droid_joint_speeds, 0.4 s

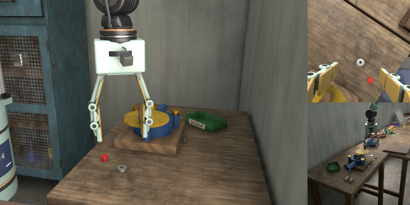R joints 8 26 122 0 32 57, 639 -89 114, 1 0 -100, -91 -42 -1, 107. Torso joints 30. Base. Camera 877 -734 407, -22 93 -30, 97 23 1

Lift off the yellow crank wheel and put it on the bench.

[-0.18, -0.18, -0.17, 0.02, 0.36, 0.17, 0.12, 0.000, 0.000, 0.000, 0.000]
